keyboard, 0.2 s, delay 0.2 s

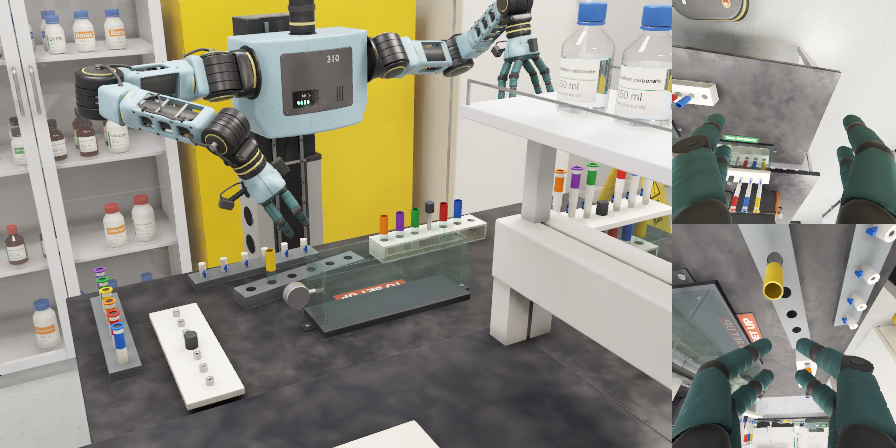R -95 471 1178, 48 86 19, -33 -2 94, 23, tips 19 -20 131, 19 20 131, -19 20 131, -19 -19 131. L 460 322 1631, 14 97 -22, 84 0 54, 112, tips 19 66 131, 19 -66 131, -19 -66 131, -19 66 131. Base. Camera 615, -1 38 93, 100 3 0

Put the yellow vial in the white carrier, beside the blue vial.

R> a2 f1 s2 x1
